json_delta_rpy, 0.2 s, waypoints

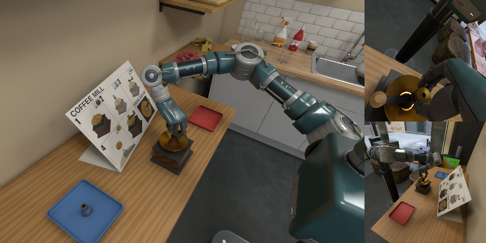R 518 -75 167, 1 2 -100, -99 15 0, 22, tips 16 27 124, 24 64 125, 6 65 125, -10 41 61, -21 40 55. Base. Camera 294 366 675, 30 -67 -68, -87 -48 9

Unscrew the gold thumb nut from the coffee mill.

{"arm": {"position": {"x": -0.5, "y": 0.2, "z": 0.3}, "rotation": {"roll": -0.8, "pitch": -0.2, "yaw": 30.3}, "grip": 0.08, "thumb": {"thumb_x": -0.3, "thumb_y": 12.5, "thumb_z": -3.5}, "index": {"index_x": -1.3, "index_y": -7.4, "index_z": -2.2}, "middle": {"middle_x": -0.1, "middle_y": -4.9, "middle_z": -2.2}, "ring": {"ring_x": 0.0, "ring_y": 0.0, "ring_z": -2.1}, "little": {"little_x": 0.2, "little_y": 0.0, "little_z": -1.3}}, "base": {"forward": 0.0, "left": 0.1, "turn_left": 0.0}}
